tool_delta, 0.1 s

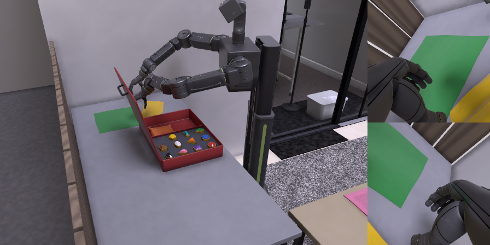R -323 867 1880, 0 100 0, -97 0 -26, 50, tips 12 8 104, 17 71 106, 3 70 106, -10 71 102, -23 71 92. L -280 867 1673, -1 100 0, 100 1 -9, 50, tips 12 -8 104, 18 -71 105, 3 -71 105, -11 -71 102, -23 -71 92. Base. Camera 951, -1 51 86, 100 2 0

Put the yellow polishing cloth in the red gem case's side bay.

R512496492500500476501t500499500i500500500m500500500r500500500l500502500 L512534492500500525501t500501500i500500500m500500500r500500500l500498500 B500500500
